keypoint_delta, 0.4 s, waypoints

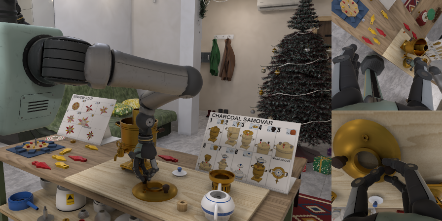R -74 481 1092, 1 100 -1, -87 2 49, 20, tips 0 -13 143, 23 -1 141, 0 25 148, -23 -2 141. L -561 6 1259, 29 90 32, 95 -30 -1, 126, tips 0 76 145, 23 -74 147, 0 -74 147, -23 -74 147. Base. Camera 536, 0 19 98, 100 -1 0

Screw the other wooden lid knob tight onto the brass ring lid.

R495504498476500494527500501t500520490i500501500m500471490r500500500 L500501501 B500500500
